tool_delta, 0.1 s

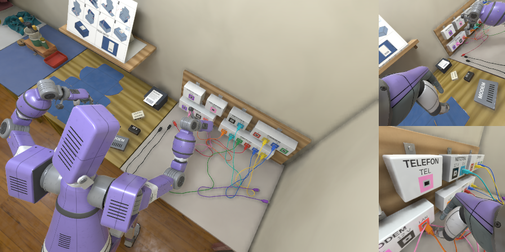R 210 1115 673, 6 86 51, 99 0 -11, 11, tips 15 28 124, 15 66 125, 6 43 74, -10 40 66. L -439 987 665, 1 100 0, -77 1 -63, 15, tips 15 -25 124, 15 -68 125, 6 -43 75, -10 -40 67. Base. Camera 1251, 9 86 50, 99 -10 0

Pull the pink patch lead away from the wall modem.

R486517500508499488501t500500500i500500500m500500500r500500500 L500500500500500500501t500501500i501500500m500500500r500500500 B500500500
